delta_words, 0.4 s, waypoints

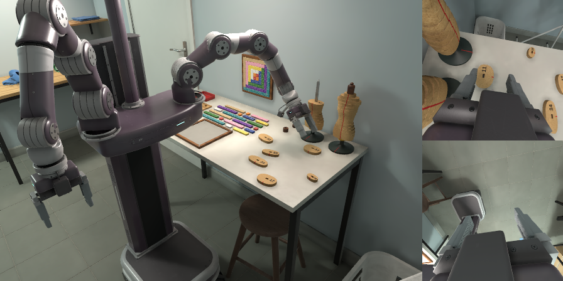R -390 508 584, 0 100 0, -74 0 -67, 94. L 392 656 1200, 38 73 -57, -80 -5 -60, 67. Base. Camera 1514, -3 49 87, 100 6 0

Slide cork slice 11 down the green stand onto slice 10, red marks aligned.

R right 0 tipaway 0 L right 21 down 41 near 8 tipaway 3 ccw 2 tipright 2 B500500500
